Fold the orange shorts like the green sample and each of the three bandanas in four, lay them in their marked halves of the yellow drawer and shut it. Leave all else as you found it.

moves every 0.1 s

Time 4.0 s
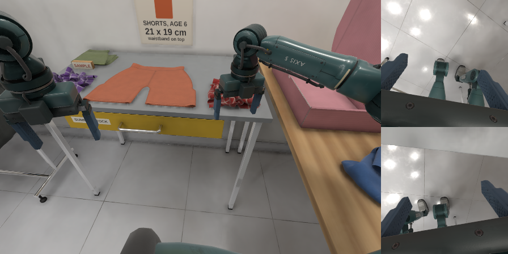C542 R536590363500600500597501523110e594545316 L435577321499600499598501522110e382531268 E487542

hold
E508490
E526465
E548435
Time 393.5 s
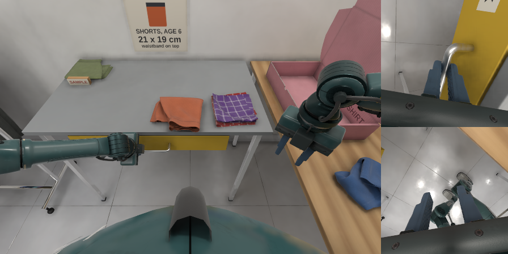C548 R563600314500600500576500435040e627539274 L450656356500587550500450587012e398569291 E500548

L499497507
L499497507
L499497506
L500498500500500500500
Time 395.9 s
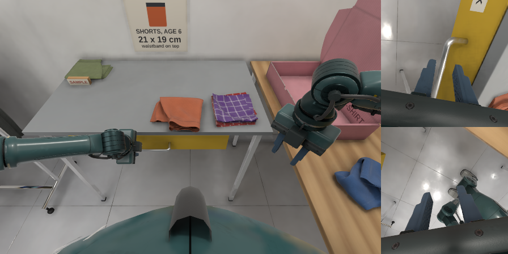C548 R560600314500600499566500425040e625539277 L450646352500587550500450587028e393565289 E500548

R492501502501513500500 L501474482494500500500
R493502501500513500500 L501474482492500500500
R493503501500513500500 L502474482491500500500
R493503501500512500500 L502474482491500500500
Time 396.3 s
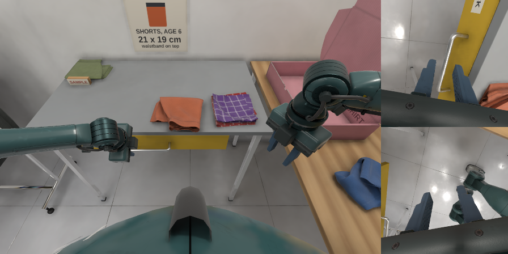C548 R557601315500600500551500414040e623539280 L451635344500591540500460591028e389558287 E500548

R493503501500512500500 L502475482491500500500
R493503502500513500500 L502475481491500500500e496482501
R493503502500513500500 L502475481491500500500e497484501
R493503502500512500500 L502476480491500500500
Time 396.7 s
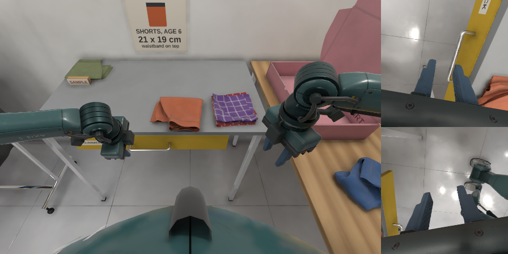C548 R554602315500600500534500406040e621540283 L451624336500596528500472596028e387551287 E500548

R493503502500511500500 L502477479490500500500
R493503503500512500500 L503476479490500500500
R494504503500512500500 L503477479490500500500
R494503503501511500500e495498506 L502478479490500500500
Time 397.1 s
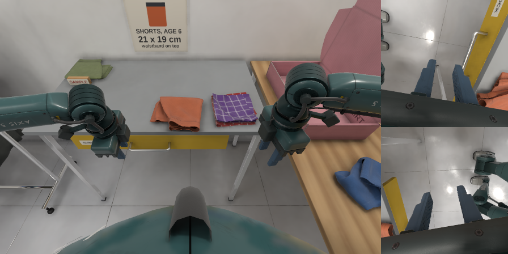C548 R551603317500600499517499401040e619541286 L452614327500599515500485599028e385547286 E500548

R494503503501511500500 L502480479490500500500
R494502503500510500500 L502482480491500500500
R496503503500508500500 L502486484493500500500
R497502502500505500500 L501490489495500500500
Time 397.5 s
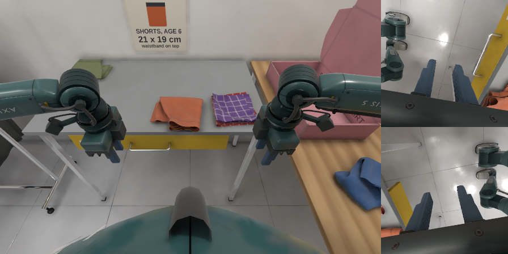C548 R549604318500600500502500400040e617541288 L453606319500600502500498600028e385544286 E500548

L500495495
R500500500500501500500
hold
hold
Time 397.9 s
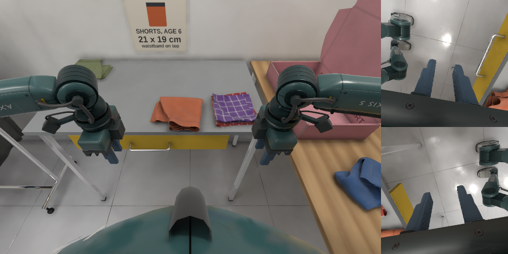C548 R548605318500600500500500400040e617541288 L453605318500600500500500600028e385543286 E500548

hold
B500500496
B499500488
B499500479
R500500500 B499500471
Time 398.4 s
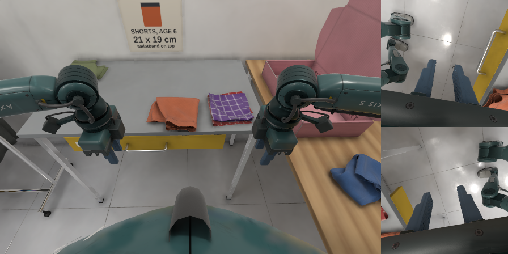C548 R548605318500600500500500400040e617541288 L453605318500600500500500600028e385543286 E500548

B499500463
B498500455
B498500448
B497500441
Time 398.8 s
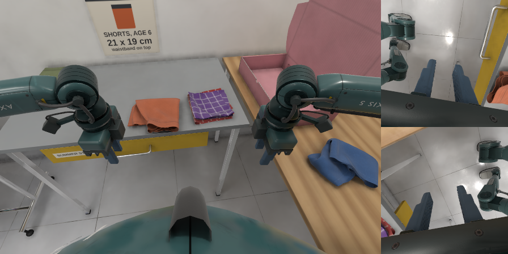C548 R548605318500600500500500400040e617541288 L453605318500600500500500600028e385543286 E500548

B497501435
B497501430
B497500426
B497500421
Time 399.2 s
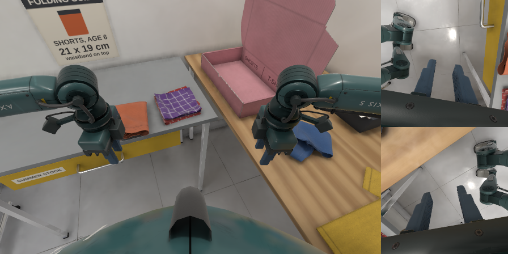C548 R548605318500600500500500400040e617541288 L453605318500600500500500600028e385543286 E500548

B497500419
B496501417
B496500416
B496500415
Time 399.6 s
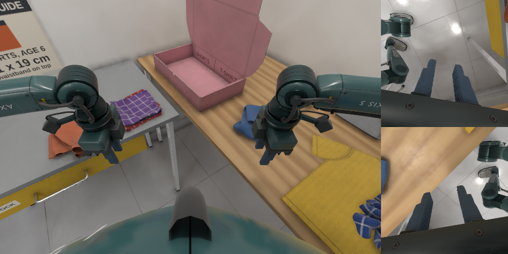C548 R548605318500600500500500400040e617541288 L453605318500600500500500600028e385543286 E500548

B497500416
B497501418
B497501421
B496500424
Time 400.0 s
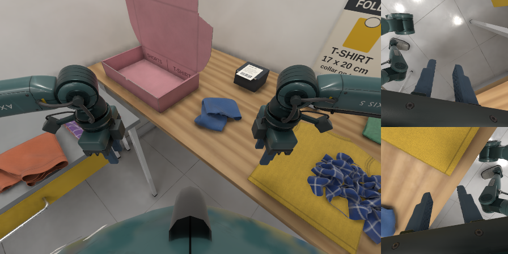C548 R548605318500600500500500400040e617541288 L453605318500600500500500600028e385543286 E500548

B497500428
B497500433
L500500500 B498501439
B498500446
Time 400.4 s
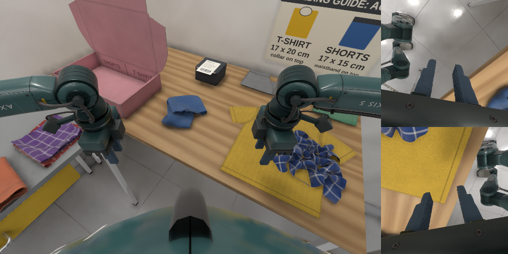C548 R548605318500600500500500400040e617541288 L453605318500600500500500600028e385543286 E500548

B498500453
B498500460
B498500468
B499500476
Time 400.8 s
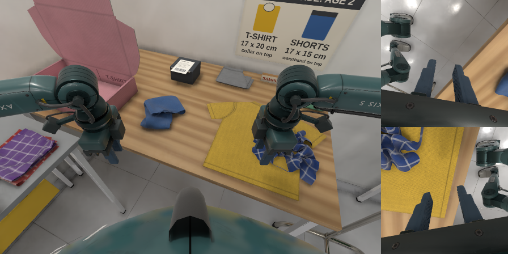C548 R548605318500600500500500400040e617541288 L453605318500600500500500600028e385543286 E500548

B500500485
B500500493
B502497491
B506490478
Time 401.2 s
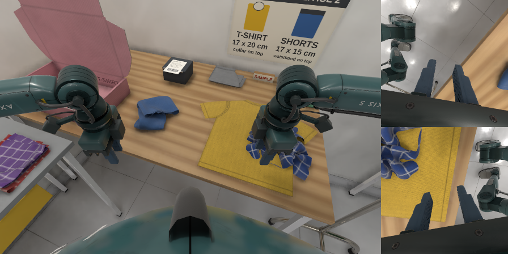C548 R548605318500600500500500400040e617541288 L453605318500600500500500600028e385543286 E500548

B511481462
R502501501 B515474447
B517469437
B518467431
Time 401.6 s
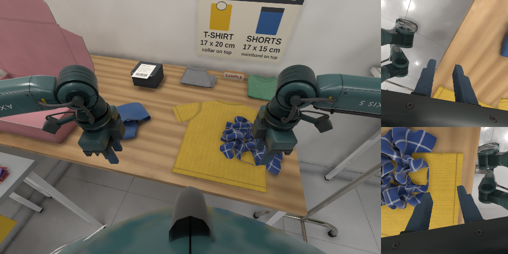C548 R548605318500600500500500400040e617541288 L453605318500600500500500600028e385543286 E500548

B518466431
B517469436
B515473444
B512480457
